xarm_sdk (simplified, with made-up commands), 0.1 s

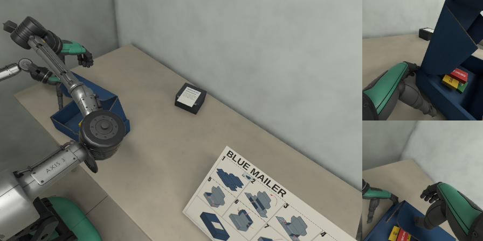R 474 158 264, 6 2 -100, 95 30 7, 51, tips 15 14 124, 21 80 125, 4 80 125, -13 81 122, -28 83 109. L 455 219 52, -15 -66 -74, -97 25 -3, 96, tips 15 13 123, 20 -105 124, 4 -106 125, -13 -106 122, -28 -103 103. Base. Camera 209 -495 775, 54 35 -76, 66 -74 13
right.set_servo_cartesian([473.7, 157.9, 264.4, 176.1, -0.3, 107.4])
right.set_gripper_position(451)
right.move_thumb(14.6, 14.2, 124.2)
right.move_index(21.0, 80.1, 125.5)
right.move_middle(4.0, 80.3, 125.5)
right.move_ring(-12.6, 81.1, 121.9)
right.move_little(-28.0, 83.1, 109.1)
left.set_servo_cartesian([454.9, 219.4, 52.2, -177.8, -42.3, -105.9])
left.set_gripper_position(850)
left.move_thumb(14.7, 12.5, 122.9)
left.move_index(20.4, -104.9, 124.0)
left.move_middle(4.1, -106.4, 125.3)
left.move_ring(-12.9, -106.4, 121.6)
left.move_little(-27.9, -102.8, 103.1)
base.move(0.0, 0.0, 0.0)

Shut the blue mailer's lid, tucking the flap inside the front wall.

right.set_servo_cartesian([454.1, 154.0, 244.0, 177.2, -0.1, 107.4])
right.set_gripper_position(461)
right.move_thumb(14.7, 13.6, 124.3)
right.move_middle(4.0, 80.2, 125.8)
right.move_ring(-12.6, 81.5, 121.8)
right.move_little(-28.0, 82.9, 109.2)
left.set_servo_cartesian([455.1, 219.5, 51.9, -177.8, -42.3, -105.9])
left.move_thumb(14.8, 12.6, 123.1)
left.move_index(20.8, -105.6, 124.2)
left.move_middle(4.1, -106.5, 125.2)
left.move_ring(-12.9, -106.6, 121.6)
left.move_little(-28.2, -104.8, 102.6)
base.move(0.1, 0.0, 0.0)
